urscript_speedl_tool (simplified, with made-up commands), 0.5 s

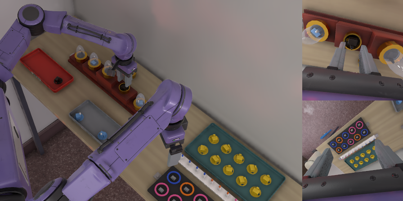R 80 907 533, 0 100 0, -34 0 94, 94. L -54 1213 1014, 0 100 0, -75 0 67, 32. Base. Camera 1323, 4 80 60, 100 -5 0

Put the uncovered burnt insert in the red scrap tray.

right: speedl(in_tool([0.000, 0.000, 0.000, 0.00, 0.00, 0.00]), a=5)
right: rq_move(0)
left: speedl(in_tool([0.000, 0.000, 0.034, -0.01, 0.00, 0.02]), a=5)
left: rq_move(212)
set_base([0.000, 0.000, 0.000])
